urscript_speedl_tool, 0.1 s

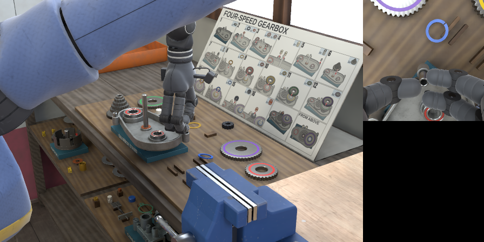R -12 522 1150, 0 100 0, -40 0 -91, 2, tips 0 -14 159, 15 13 160, -15 9 159. Base. Camera 597, -1 40 92, 100 2 0

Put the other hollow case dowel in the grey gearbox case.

speedl(in_tool([0.002, 0.000, 0.023, 0.00, 0.00, 0.00]), a=5)
rq_move(255)
set_thumb([0.000, 0.000, 0.000])
set_index([0.000, 0.000, 0.000])
set_middle([0.000, 0.000, 0.000])
set_base([0.000, 0.000, 0.00])
